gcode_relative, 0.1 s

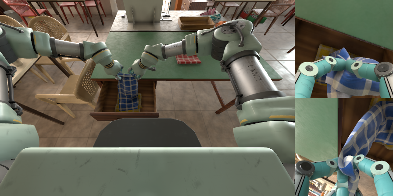R 578 94 914, 33 47 -82, -91 39 -15, 1, tips 0 -9 143, 8 4 143, -8 2 143. L 572 191 913, 38 -5 -92, 70 -64 33, 0, tips 0 10 142, 7 0 142, -7 -3 141. Base. Head 0 58. Camera 96 1 1389, 53 0 -85, 0 -100 0

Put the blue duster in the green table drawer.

T1 G91 G1 X1.6 Y0.2 Z-1.5 A0.0 B-0.2 C-0.2 S25.5
T2 G91 G1 X1.9 Y0.0 Z-1.1 A0.0 B-0.1 C-0.1 S22.3
